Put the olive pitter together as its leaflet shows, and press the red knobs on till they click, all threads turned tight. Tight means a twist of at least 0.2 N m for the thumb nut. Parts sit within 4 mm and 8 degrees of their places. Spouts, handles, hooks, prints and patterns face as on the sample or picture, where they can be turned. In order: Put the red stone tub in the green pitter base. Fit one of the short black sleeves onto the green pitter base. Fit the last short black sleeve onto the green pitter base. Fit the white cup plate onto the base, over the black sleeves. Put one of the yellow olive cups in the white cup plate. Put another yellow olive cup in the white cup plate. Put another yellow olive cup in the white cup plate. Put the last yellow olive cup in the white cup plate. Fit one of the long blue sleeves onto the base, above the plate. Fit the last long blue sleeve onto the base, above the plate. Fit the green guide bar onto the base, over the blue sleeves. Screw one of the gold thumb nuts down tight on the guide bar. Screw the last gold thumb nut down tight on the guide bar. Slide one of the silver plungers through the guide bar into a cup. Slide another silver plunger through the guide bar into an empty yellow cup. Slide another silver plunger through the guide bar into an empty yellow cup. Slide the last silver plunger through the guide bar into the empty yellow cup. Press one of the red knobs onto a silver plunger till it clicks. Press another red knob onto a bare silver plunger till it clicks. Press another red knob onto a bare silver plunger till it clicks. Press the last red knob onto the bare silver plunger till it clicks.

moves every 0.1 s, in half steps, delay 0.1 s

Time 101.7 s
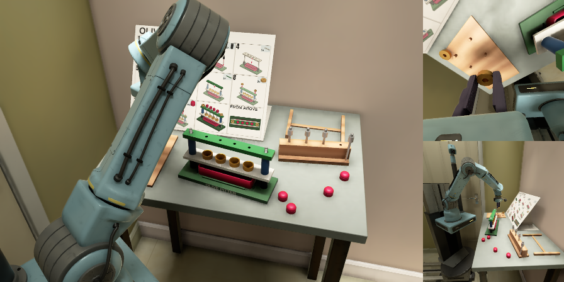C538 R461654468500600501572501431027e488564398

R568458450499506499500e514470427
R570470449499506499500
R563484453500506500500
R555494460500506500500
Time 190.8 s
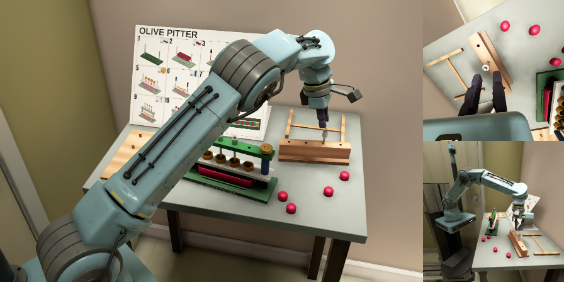C538 R567657460524596488457500410023e509587402

R504502502
hold
hold
hold
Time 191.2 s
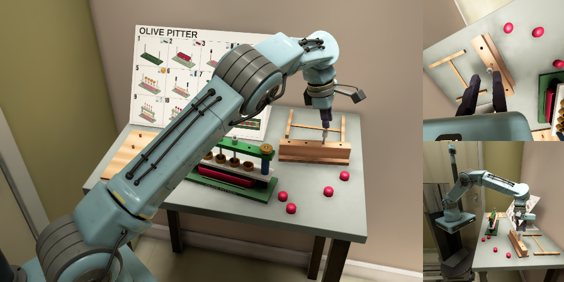C538 R568658461524596488457500410024e509588402

hold
R500514500
R501526501
R501532501
R500530503
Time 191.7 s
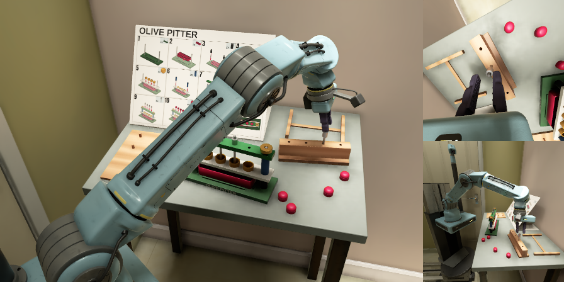C538 R568662461524596488457500410024e510590403

R500526503
R501520501
R501512501
hold
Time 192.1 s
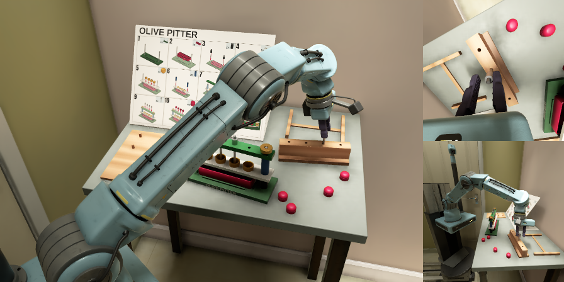C538 R568667461524596488457500410024e511592404

hold
R500500500500498500486
hold
hold
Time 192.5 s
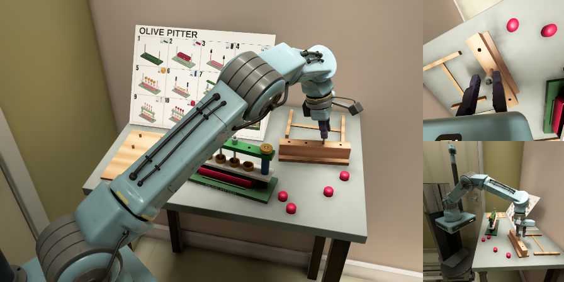C538 R568667461524596488458500409020e511592404

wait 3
R500500500500500500497
R500500500500500500497
R500500500500500500497
R500500500500500500497
R500500500500500500497
R500500500500500500497
R500500500500500500497
R500500500500500500497
R500500500500500500497
R500500500500500500497
R500496500500500500497
R500482500500500500497e502494493
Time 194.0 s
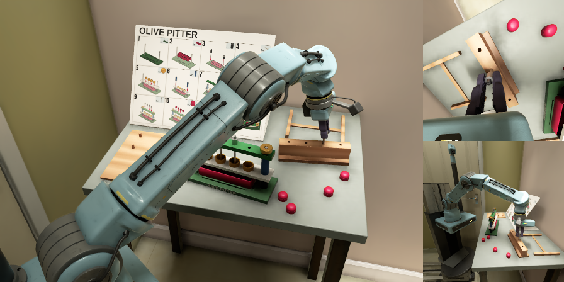C538 R568667461524596488458500409013e511592404

R500464500500500500506
R499444499
R493430501
R469434502
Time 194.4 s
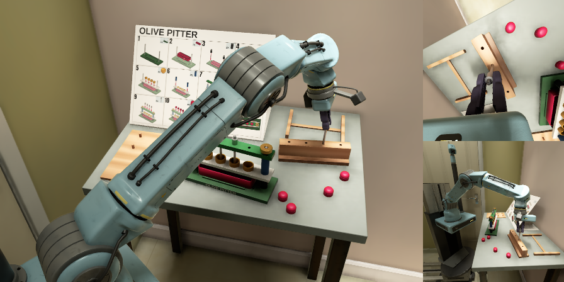C538 R568655461524596488458500409013e509587402

R440448504
R418454500
R407456494
R407454485500502500500
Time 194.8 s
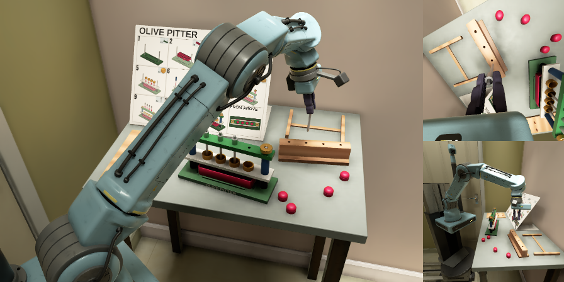C538 R554646461524596489458500409013e502577400

R406450478
R413450466
R418456453e450440446
R420472441
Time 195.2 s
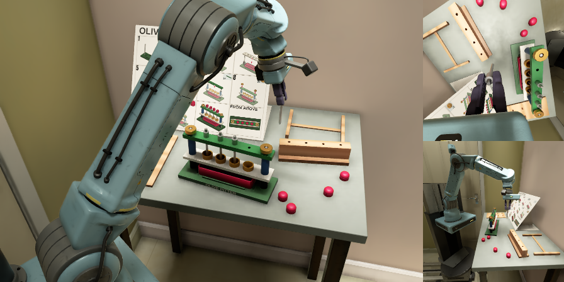C538 R534635456524596489457500410013e490562392

R425488431
R437504433
R454514439
R469514455
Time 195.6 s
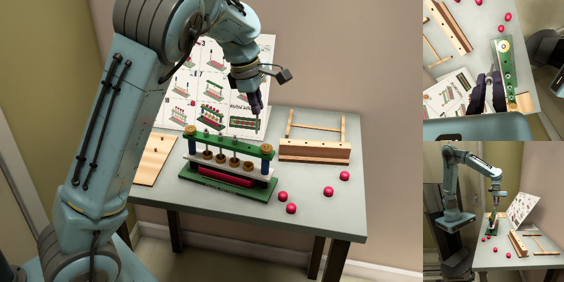C538 R519633441524596489457500410013e478550379

R480510472
R492504488
hold
R500500500
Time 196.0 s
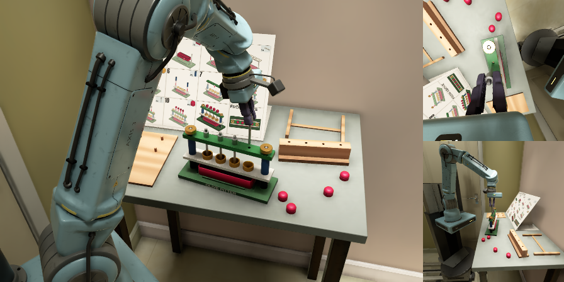C538 R515635436524597489457500410013e473547375

hold
R500502500
R500506500
R500510500501500501500
R501510499
R501510499503500500500
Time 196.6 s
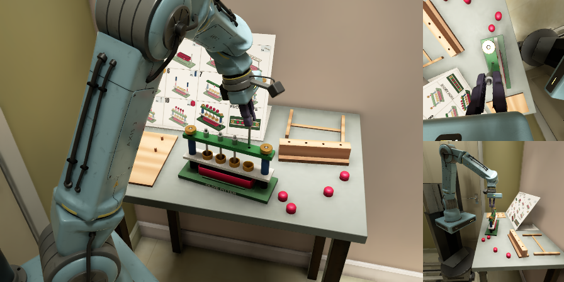C538 R515636436523597489457500410013e474547376

R500512500
R500510500
R500508500
hold
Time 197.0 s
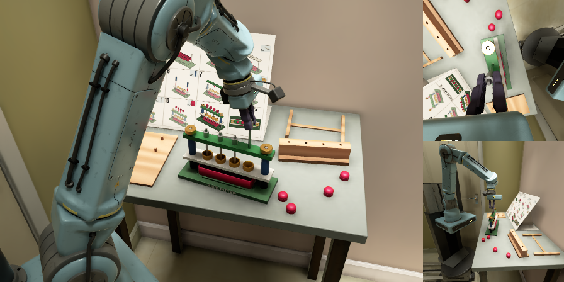C538 R515638436523597490457501410013e475548376

hold
hold
R500516500
R500536500
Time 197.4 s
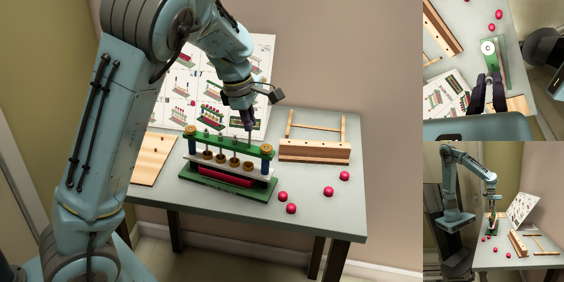C538 R515640436523597490457501410013e475548376

R500552500
R500556500500502500500
R500546500
R500530500500500500510
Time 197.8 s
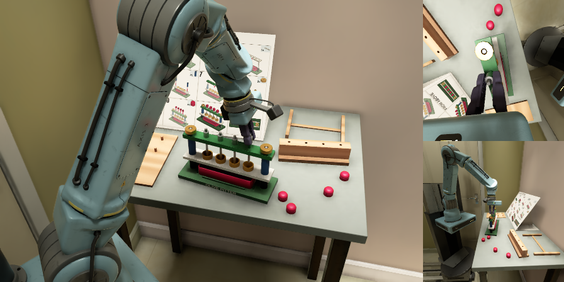C538 R515650436523597490456501410013e479551379

R499514499500500500509
hold
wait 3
R500498500
R500494497
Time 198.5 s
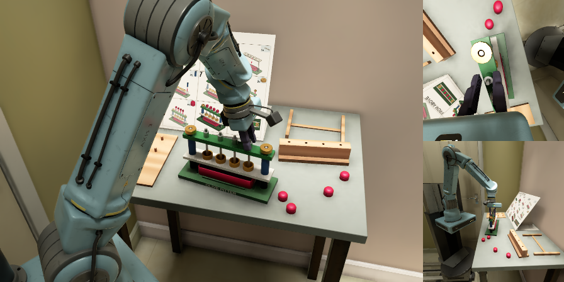C538 R515653436523597490456501410022e481552381

R500482497
R499468499
R503454497501500501500
R509448495503500506500
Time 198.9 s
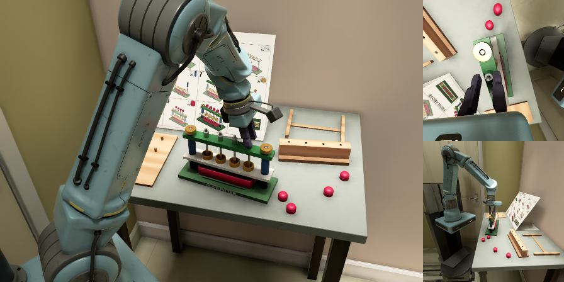C538 R515649435523597490456501410022e479551379

R522466485507500516500
R536492474512500527503
R554516464517498536500e568524450
R561534460520498542508
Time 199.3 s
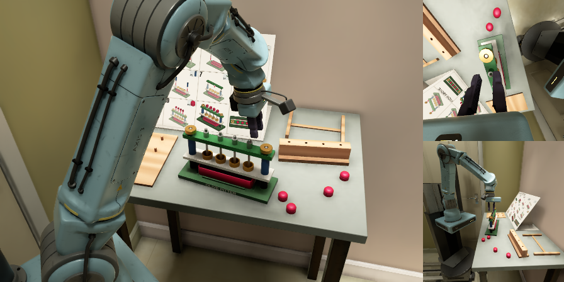C538 R520642432512599495456501410023e480549372

R555558462517500539500
R545578469514500533500
R530590480509500522500
R520598487507500513500
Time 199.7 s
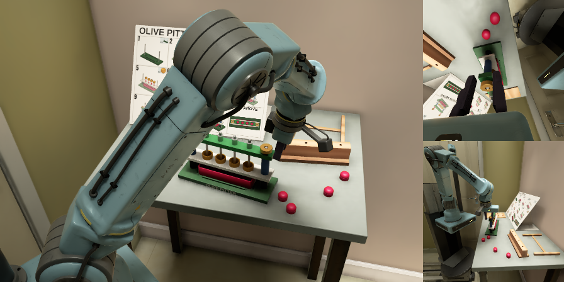C538 R531654424483598508457500410031e500560362

R509592495504500507500
R503574497
R500552500
R500532500
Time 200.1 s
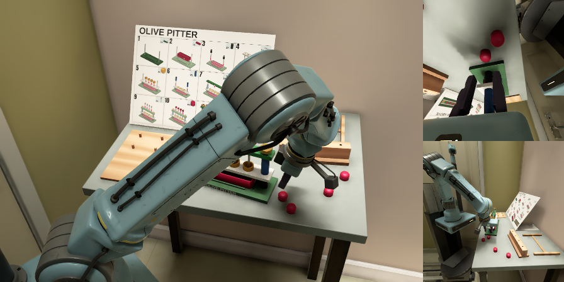C538 R534674422477597511457500410031e513572362

R500512500
hold
R500500500
hold
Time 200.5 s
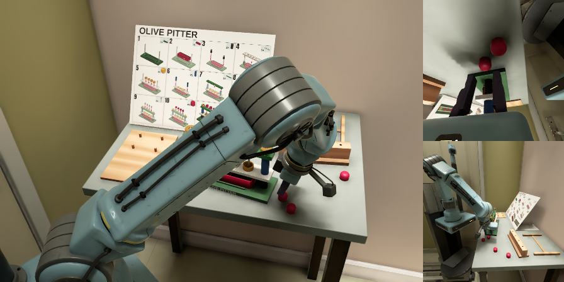C538 R534678422477597511457500410031e514574363

R500502500
R500510500
R500520500
R501526501
R503526503
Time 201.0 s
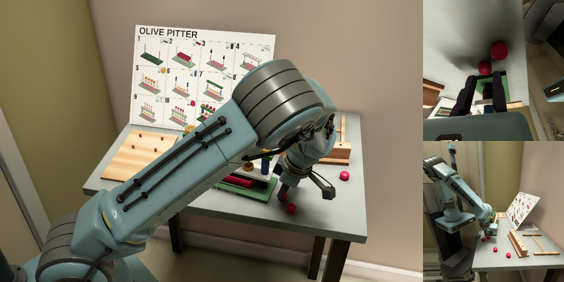C538 R534682422477597511457500410031e516576364

R501522504
R500518503
hold
hold
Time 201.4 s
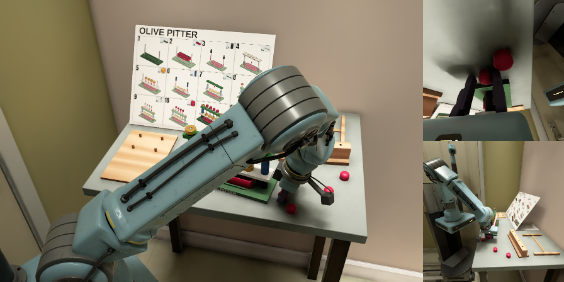C538 R534686423477597511457500410031e518579365

R501500499500500500479
hold
hold
hold
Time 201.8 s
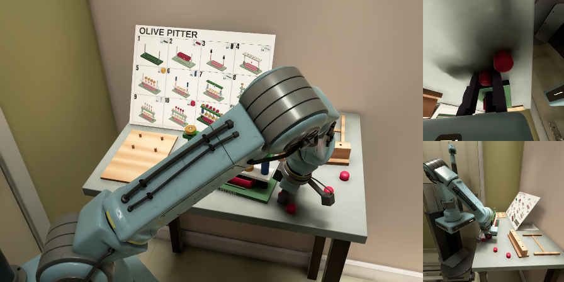C538 R534686423477597511457500410023e518579365

hold
hold
hold
hold
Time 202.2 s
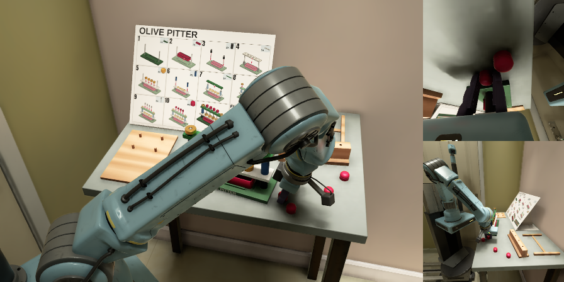C538 R534686423477597511457500410022e518579365

R500486500
R497468497
R488446484
R475428474
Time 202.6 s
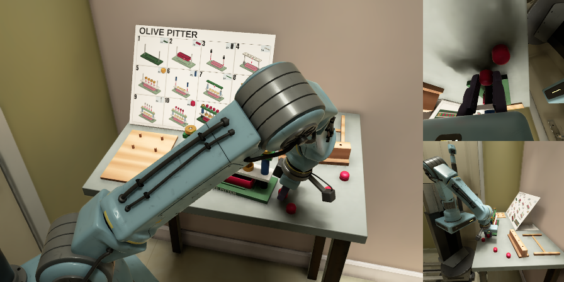C538 R534681422477597511457500410022e516577364

R458420476
R445424491
R433430508
R429436520
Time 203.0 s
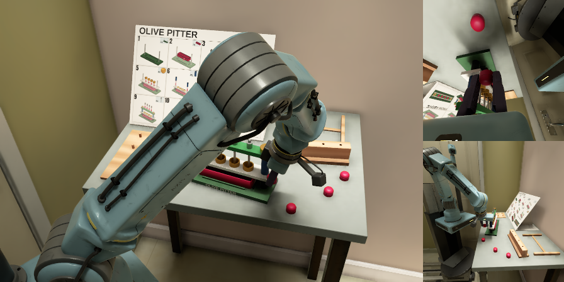C538 R522662419477597512457501410022e501561358

R427442533
R426448538
R426454547
R429460553
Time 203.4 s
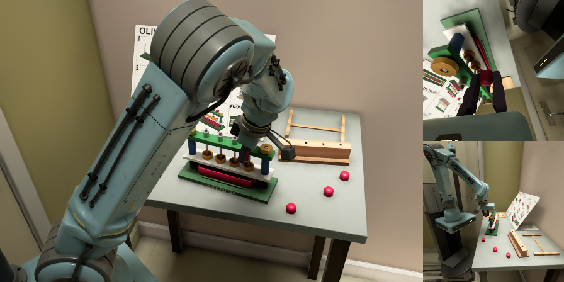C538 R508651426477597511457500410022e492554360

R431468561
R435474566
R450484563
R460492557
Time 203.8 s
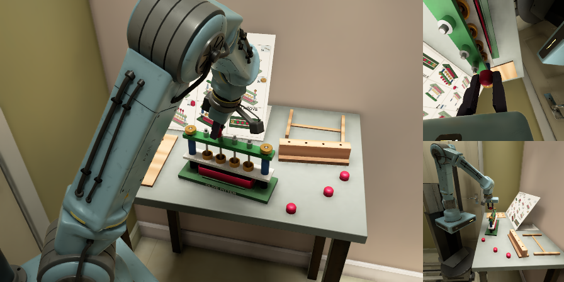C538 R493644440477597511457500410022e484551367

R476498539
R485500525
R494500511
hold
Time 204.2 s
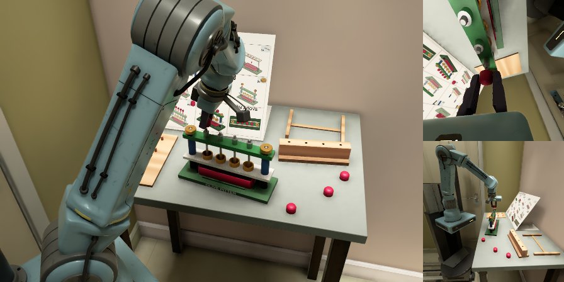C538 R488644448477597511457500410022e484552373

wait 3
R500502500
R500506500
R500510500
R500512500
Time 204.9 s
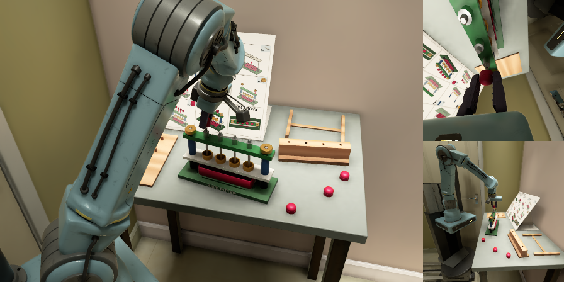C538 R488645448477597511457500410022e484552374

R499512499499502501500
R499512499
R500512500500500500500
R500510500
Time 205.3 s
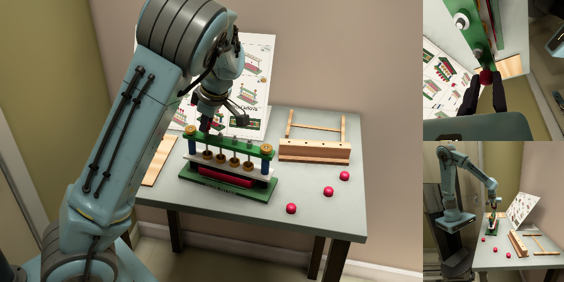C538 R488647447476597511456499410022e486553375

hold
hold
R500500500
R500504500
R500506500
